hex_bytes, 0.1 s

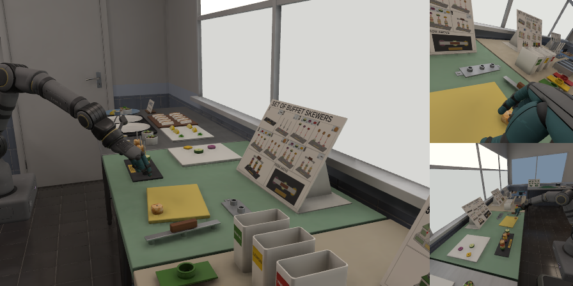R -213 363 1069, 29 90 31, 72 1 -69, 26, tips 13 12 105, 12 66 105, 5 36 62. Base. Camera 473, 0 25 97, 100 1 0

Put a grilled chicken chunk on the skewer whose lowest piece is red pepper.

78E8D285F7AD7EE8ACAD7800800800800800800800800800800800800
